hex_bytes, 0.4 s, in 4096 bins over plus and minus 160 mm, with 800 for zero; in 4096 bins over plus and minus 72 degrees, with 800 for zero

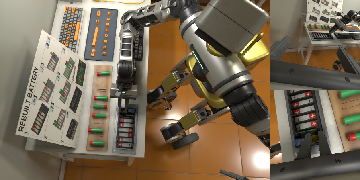R -10 1018 311, -4 82 -57, -100 0 6, 17. L 309 821 -22, -87 29 41, 41 -4 91, 110. Base. Camera 1059, 4 93 37, 100 -4 0

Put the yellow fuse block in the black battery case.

7C67FB849800800800E92800800800800800800000800800800
